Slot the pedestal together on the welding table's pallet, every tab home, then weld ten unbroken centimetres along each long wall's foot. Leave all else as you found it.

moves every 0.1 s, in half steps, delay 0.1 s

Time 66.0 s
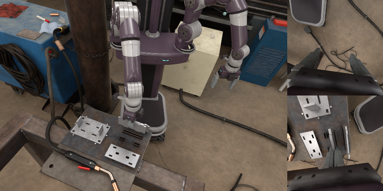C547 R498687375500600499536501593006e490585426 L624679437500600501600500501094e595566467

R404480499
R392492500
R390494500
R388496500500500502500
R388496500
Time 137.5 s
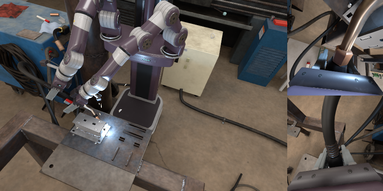C547 R403670398442580487488507599041e451583461 L416691396426565485519499402047e506615441

R508496506504500504500 L484490503
R506494506 L482488505
R506494508 L480488505498504504500
R506494506
R508494506 L482488505
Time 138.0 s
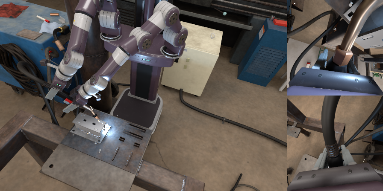C547 R403670399441580487488508599041e451583461 L416691396426565485519499402047e505615441

R506494506 L482488503
R506494506504498504500 L482488505
R506494506 L480488503
R506494506 L480488503
L482488503
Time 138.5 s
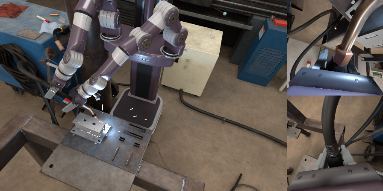C547 R402670400441579486488508599041e451583462 L415691397425564485519499402047e505616442

R508494506 L482488503
R506494506 L482488503498504502500
L482488503
R506494506 L482488503
L482488503498504504500
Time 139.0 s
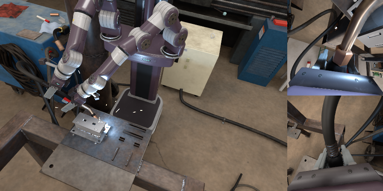C547 R401670400441579486488508599041e450583462 L414690397425564484519498402047e505616442

R506494506 L480488505
R506494506504498504500
R506494506 L482488503
L482488503
R506494506 L480488503
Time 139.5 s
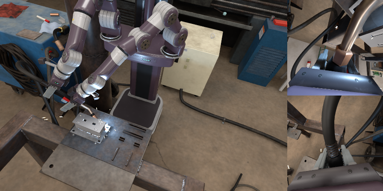C547 R400669400440579486487508599041e450583463 L412690398425564484519498402047e504617442

R506494506 L480488503
R506494506506500504500 L480488503
R508494506 L482488503
R508494506 L482488503
R506494506 L480488503498504504500
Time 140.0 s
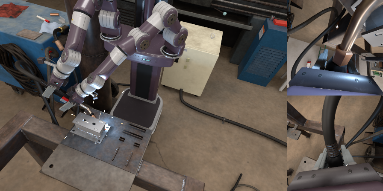C547 R399669401440579486487508599041e450583463 L411690398424563484519498402047e504617442

R506494506 L480486503
L480486503
R508494506
L484488503
hold
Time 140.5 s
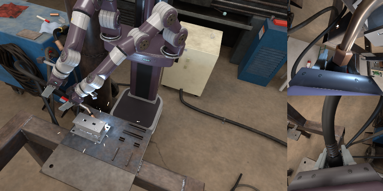C547 R398669401439578486488508599041e449583463 L410690398424563484519498402047e503617443

hold
R510494504504498504500 L484488503
R508494504 L482488503
R506494506 L480488503
R506494506 L480488503
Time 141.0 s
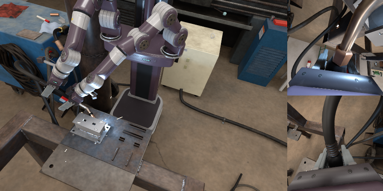C547 R398669401439578485487509599041e449583463 L410690399424563484519498402047e503617443

R506494506 L480488503
R506494506 L480488503498502504500
L480488505
R508494506506500504500 L480488505
R506494506 L480488505
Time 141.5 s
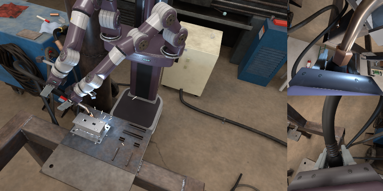C547 R396669402439578485487509599041e449583464 L409690399424562483519497402047e502618443

R506494506 L480488505
R506494506 L480488503
R508494506 L480486503498504504500
R508494506 L480486505
R508492506506500504500 L480486505
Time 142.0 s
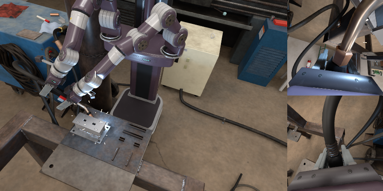C547 R395669402439577485487509599041e448583464 L408690400423562483519497402047e502618443

R506494506 L480486503
R506494506 L480486503
R506494506504498504500 L480486505
R506492506 L480486505
L480486505498504504500
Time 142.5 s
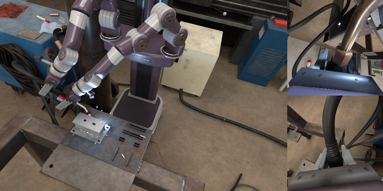C547 R394669403438577484486509599041e448583465 L406690400423562483519497402047e501618444

R508492504 L480486503
R506492506506500504500 L478486503
R506492506 L478486505498504504500
R506492506 L480486505
L480486505
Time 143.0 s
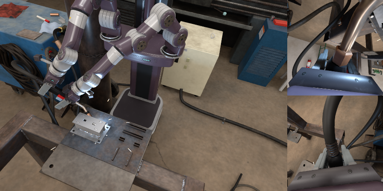C547 R393669403438576484486509599041e448582465 L405690401423561483519497402047e501619444

R508494506 L480486503
R508494506 L480486503498504504500
R506492506 L478484505
hold
R508494504506498504500 L480486503
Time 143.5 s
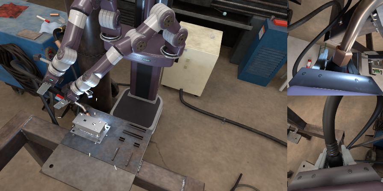C547 R392668404437576484487509599041e447582465 L404689401423561483519497402047e500619444

R508494506 L480486505498504504500
R508492506 L478484505
R508492506 L478484505
R508492506506500504500 L478484503498504504500
R508492506 L480484505
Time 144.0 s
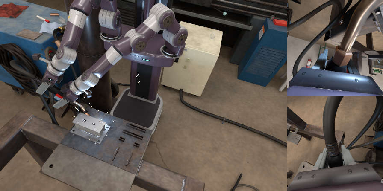C547 R391668404437576484486509599041e447582466 L403689401422561482520497402047e499620444

R508492506 L478484505498504504500
R506494506 L478484505
L478484505
R508492506504500504500 L478484505498504504500
R508492506 L478484505
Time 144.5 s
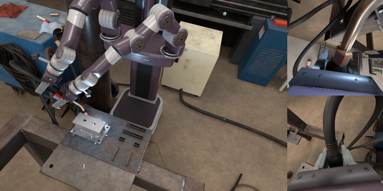C547 R390668405436576484486509599041e447582466 L402689402422560482520496402047e499620445

R508492506 L478484505
R508492506 L478484505
R508492506 L478484505498504504500
R508492506 L478482505
R508492504506498504500
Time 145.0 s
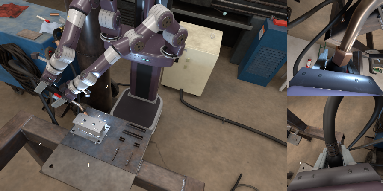C547 R389668405436575483486510599041e446582467 L400689402422560481520496402047e498621445

hold
R512494504 L482484505
hold
hold
R512494504 L482484503
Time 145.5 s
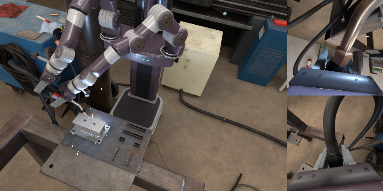C547 R388668406436575483486510598041e446582467 L400689403422560481520496402047e498621445

R510494504 L480484505498504504500
R508494506 L478484505
R508494506506500504500 L478484505
L478486505
R510494506 L478484505
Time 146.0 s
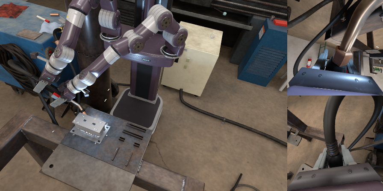C547 R387668406435574483485510598041e446582467 L399689403422559481520495402047e498621445

R508494506 L478484505498504504500
L478484505
R508494506 L478484505
R508492506 L478482507
R508492506506498504500 L476482507498506506500
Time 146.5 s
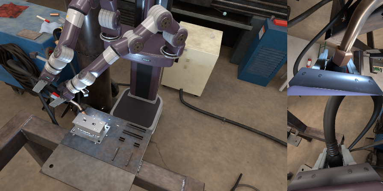C547 R386668406435574483486510598041e446582467 L398689403422559481520495402047e497622446

R508492506
L478484505
R508492504 L476482505
R508492506506500504500
R508492506 L476482505
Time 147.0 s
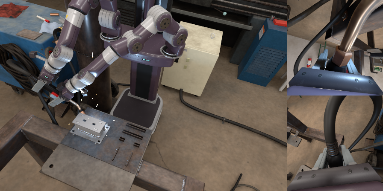C547 R385667407435574483485510598041e445582468 L397689404421558481520495402047e496622446

R508492506 L476482505
R508492506 L478482505498504504500
L478484505
R508492506 L478482505
L478482505498504504500
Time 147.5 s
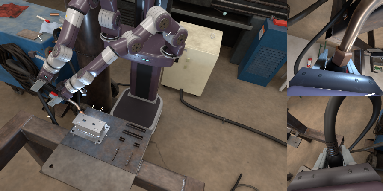C547 R384667407434573483485510598042e445582468 L396689404421558480520494402047e496623446

R508492506506498504500 L476482505
R508492506 L476482507498506506500
R508492506
L478482505
R508492506 L476482505
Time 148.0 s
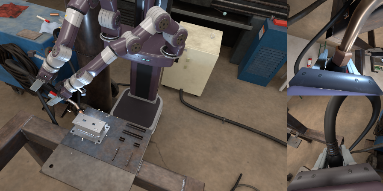C547 R383667408434573482485510598042e445582468 L395689404421558480520494402047e495623446

R508492506506500504500 L476482505
R508492506 L476482505496506506500
R508490506 L476480505
L476480505
R508490504 L476482505
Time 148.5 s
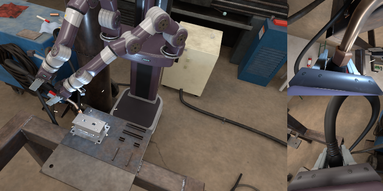C547 R382667408434573482485510598042e444583469 L393689405421557480520493402047e494624446

R508492504504500504500 L474482505
R508490506 L474482507
R508490506 L474480507
R508490504 L476482505498506506500
R510492504 L476482505
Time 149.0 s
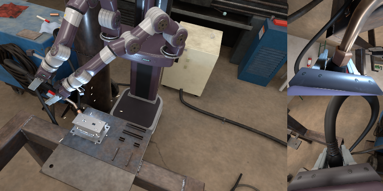C547 R381667409433572482485511598042e444583469 L392689405420557479520493402047e494624447

R508490506506500504500 L474480505
R508490506 L474480507
hold
R510492506 L476482505496508506500
R508490506506500504500 L474480505
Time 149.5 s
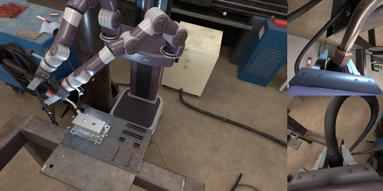C547 R380667409433572481485511598042e444583469 L391688406420556479521493402047e493624447

L474480505
R508490504506498504500 L474482505
L474482505
hold
R512490504
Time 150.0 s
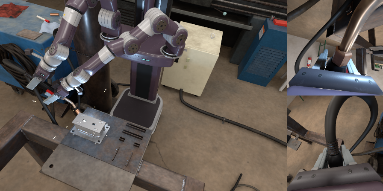C547 R379667410433571481484511598042e443583470 L390688406420556478521492403047e492625447

hold
hold
R512486508504496504500 L478476507496504504500
R508480510502492504500 L474470511494500504500
R506476512498488502500 L474468511490494504500
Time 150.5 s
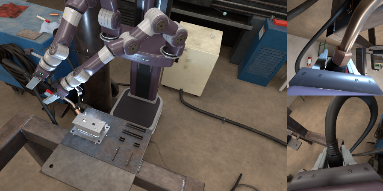C547 R378666410432571479483512598042e443583471 L389688406420555477521491403047e492625448

R508478512498484502500 L476470511492488504500
R510480508498482502500 L478472509502478508500
R510484506498484504500 L480474507514472512500
R512486506498488504500 L480476505525470515500
R510486510 L480476507531472517490
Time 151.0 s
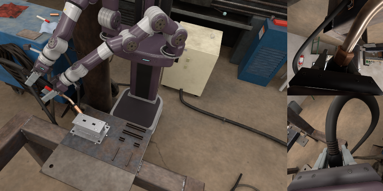C547 R377663411436568466470519594042e444581478 L388685407422552465537492407050e491625452

R510486512504496502500 L480474509533476517490
R511484516504500502500 L480474511535480517490
R519482521506506502500 L491472516537486519490
R531484529506512502500 L503470520539492519460
R545478536508520502500 L517468525532504513490
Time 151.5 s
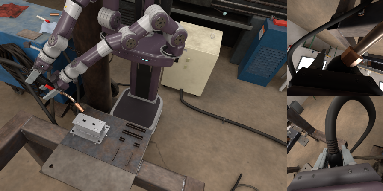C547 R377662413436569466471519594042e445580480 L387683410423553465550517415058e491622454

R553480540508522498500 L527468523522512507490
R559488520506514488500 L540476505514510496490
R560502498499504478500 L547486480510500486490
R559510478497496470500 L553492464505494478490
R561514470495492466500 L557494456501490474500
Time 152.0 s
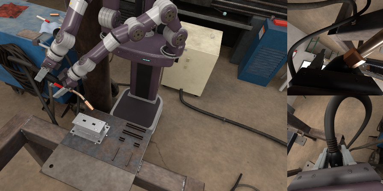C547 R389661415440575473484522596041e448575481 L401680411426562473546516413061e498610453

R561516466493490464500 L560492452499488472500
R561518466491490466500 L560492452497486470500
R557518470491490468500 L557490456497484470500
R555520474493490470500 L555492462495484472500
R553526480495490472500 L561502468497486472500
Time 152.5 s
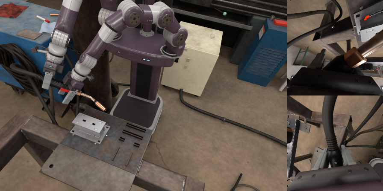C547 R400664405466586462487536592040e445568474 L415680400446576464552496415060e492589446

R547524482495492476500 L559500474497488474500
R542524487495492480500 L553498478497486476500
R539522483493490478500 L553494474495486476500
R545524472491490472500 L559490468491486472500
R553524462489488468500 L565486460489486468525
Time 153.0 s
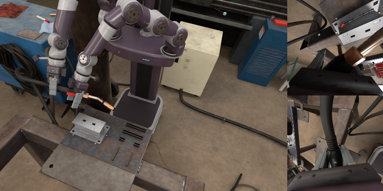C547 R410668398487588455491544589041e441567468 L428680393466583456554479419060e491584443

R551524460489490468500 L563484456489486468500
R547522460489492470500e492558490 L555484462491490474500e500502496
R537514461487498476460e498550494 L545486472493494480500
R533506471491498484490 L539476481496498488500
R529500473496498490490 L538464491496502494500
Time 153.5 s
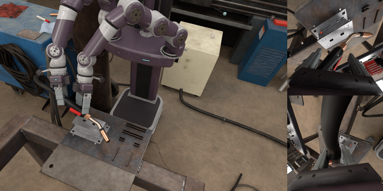C547 R421674388510585448499553585041e440578466 L441677383488584448553461425085e493583442

R529498471498498494460 L542452499496506498500
R531496467496500496500 L548444502498508500500
R533498463494500496500 L552440500500508502500
R531500465496500494500 L554438502500508504500
R527504465496500494500 L558442504500508504500
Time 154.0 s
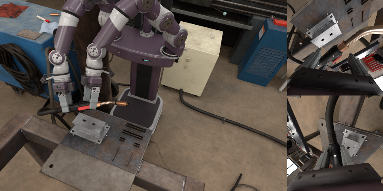C547 R429676380515583446505554584036e441582461 L452664382485583447548459422085e503571444

R523502465496502498500 L570456506
R521504463498506500500 L584470511500502500500
R520508455500510502500 L597482525
R516514445504516504500 L601490539
R514518435508520506500 L594496543
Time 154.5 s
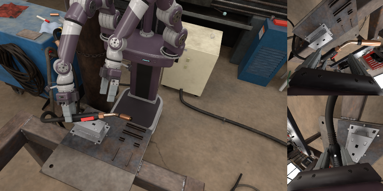C547 R433680369511585448512551585036e443586452 L472655385481583447546460421085e519558449

R512524430510524510500 L579498537
R508536430508522512500 L547500524
R502548436504518512500
R494564448502512512500
R491574458498506510500
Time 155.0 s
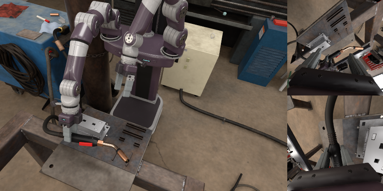C547 R434692352492590458527542587036e449599436 L485654391481583448546460420085e528553454

R491568468496502510500
R491552474496502508500
R493536482
R498524486
R498518488
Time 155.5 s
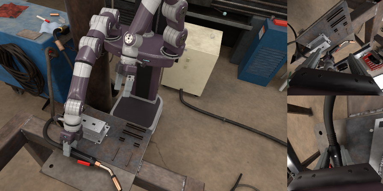C547 R431708346484591461528542586036e450622430 L485655392482583448546460420085e528553454

R496516490
hold
hold
hold
hold
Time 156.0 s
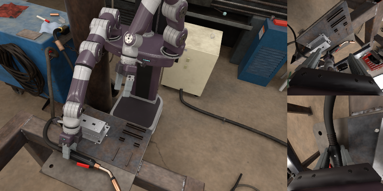C547 R431710344485591460529542586036e450628429 L485655392482583448546460420085e528553454

R500506498
hold
L500500500
L500500498
hold
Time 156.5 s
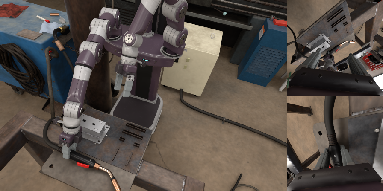C547 R431710344485591460529542586036e450629429 L485655392482583448546460420085e528553454

hold
hold
R500506498496496504509
hold
R500512498498496502518
